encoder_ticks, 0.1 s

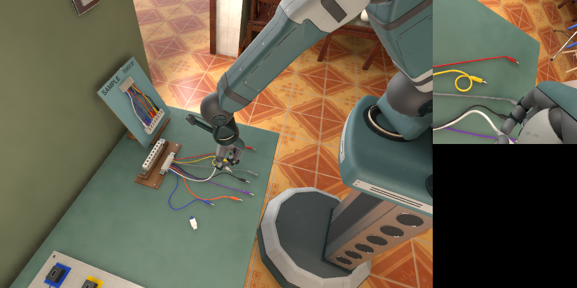R joints -32 35 108 52 142, 430 245 91, 1 45 -89, -38 -83 -42, 0, tips 18 36 106, 19 55 107, 6 46 62. Torso joints 629. Base. Camera 291 617 704, 26 -57 -78, -91 -42 1
1680,2450,3275,2638,3659,0,18,36,106,19,55,107,6,46,62,629,0,0,2048

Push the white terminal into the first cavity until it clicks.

1724,2394,3350,2518,3608,0,18,41,104,20,50,105,6,46,62,629,0,0,2048
